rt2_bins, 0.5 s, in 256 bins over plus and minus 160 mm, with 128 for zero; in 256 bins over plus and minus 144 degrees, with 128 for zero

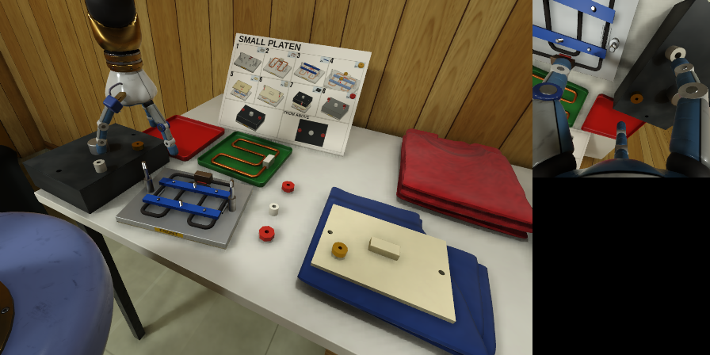R 474 173 116, 1 0 -100, 2 100 0, 142, tips 0 -82 147, 71 40 147, -71 41 147. Camera 109 -271 416, 74 30 -60, 42 -90 7

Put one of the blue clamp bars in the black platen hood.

0 121 110 139 128 128 119 35 128 139 128 119 123 128 137 123 128
